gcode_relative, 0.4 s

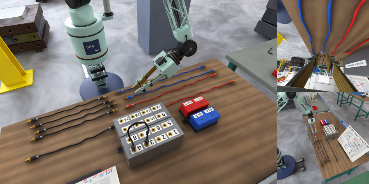R 764 129 60, -3 -82 -57, 100 -3 0, 29. Base. Camera 1355 -116 721, -63 26 -73, 41 91 -3

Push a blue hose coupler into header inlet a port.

G91 G1 X-1.4 Y-31.1 Z-19.5
